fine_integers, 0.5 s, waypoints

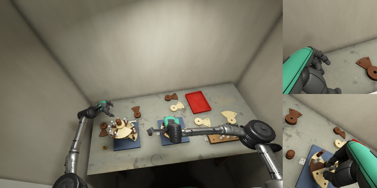R 469 48 989, -2 4 -100, 99 -17 -2, 0, tips 15 35 124, 16 56 126, 6 45 63, -10 42 56, -22 42 51. L 661 367 977, 2 -43 -90, -100 -7 1, 41, tips 15 -8 124, 15 -85 125, 6 -43 74, -10 -40 66, -21 -39 59. Base. Camera 158 139 1741, 62 2 -79, -11 -99 -12
46909,4806,98898,-23718,-19977,-189,10,1465,3527,12408,1603,5562,12573,638,4511,6283,-1035,4236,5582,-2196,4169,5077,66090,36658,97723,20472,-19124,4512,4066,1494,-843,12421,1528,-8486,12548,606,-4332,7399,-966,-3981,6578,-2096,-3943,5949,0,0,0

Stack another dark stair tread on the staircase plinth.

46875,4820,97754,-23718,-19986,-269,0,1659,4897,11980,1826,4155,12049,635,4505,6261,-1057,4257,5563,-2153,4169,5066,62570,45089,91700,22169,-17526,4939,4083,1465,-739,12423,1532,-8569,12546,607,-4333,7410,-973,-3985,6594,-2143,-3951,5899,5,24,2
